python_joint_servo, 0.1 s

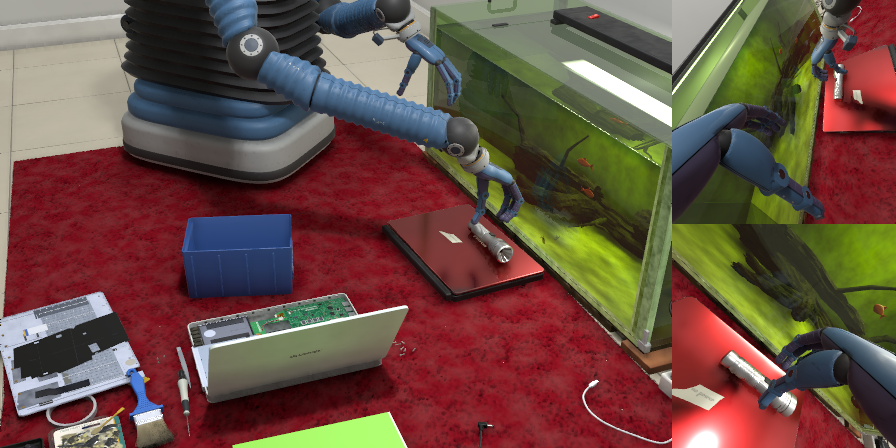R joints 56 23 -41 55 60 -44 -41, 878 -246 110, 0 -6 -100, 70 71 -4, 53, tips 14 8 144, 23 76 143, 6 76 142, -11 76 137. L joints 31 6 -39 109 -14 -82 39, 630 -34 292, 0 0 -100, -100 0 0, 116, tips 15 27 139, 23 -111 142, 6 -111 142, -11 -112 137. Torso joints 70. Camera 1351 -1913 1067, -40 77 -50, 89 45 -2
right.servo_j([0.981, 0.397, -0.720, 0.968, 1.042, -0.762, -0.709])
right.gripper.move(0.053)
right.move_thumb(0.014, 0.008, 0.144)
right.move_index(0.023, 0.076, 0.143)
right.move_middle(0.006, 0.076, 0.142)
right.move_ring(-0.011, 0.076, 0.137)
left.servo_j([0.533, 0.112, -0.680, 1.907, -0.242, -1.435, 0.684])
left.gripper.move(0.116)
left.move_thumb(0.015, 0.027, 0.139)
left.move_index(0.023, -0.111, 0.142)
left.move_middle(0.006, -0.111, 0.142)
left.move_ring(-0.011, -0.112, 0.137)
torso.move(0.070)

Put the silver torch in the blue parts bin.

right.servo_j([0.978, 0.395, -0.719, 0.965, 1.040, -0.749, -0.716])
right.move_thumb(0.014, 0.007, 0.143)
